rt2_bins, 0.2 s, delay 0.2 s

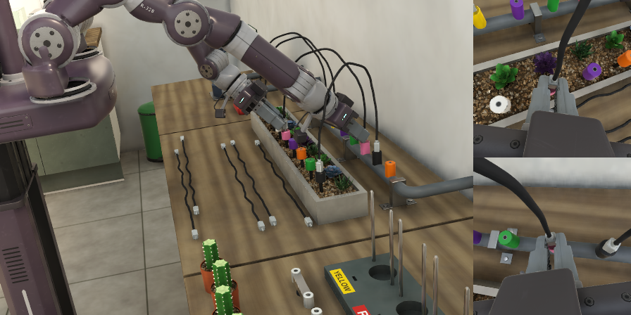R 687 -146 106, 68 19 -71, 26 -97 -1, 11. L 533 4 118, 62 -36 -70, -50 -87 0, 11. Base. Camera 226 -1335 589, 13 92 -37, 98 -18 -12

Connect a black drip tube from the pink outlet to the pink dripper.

0 129 128 125 128 128 128 255 128 127 126 128 128 128 255 128 128 128
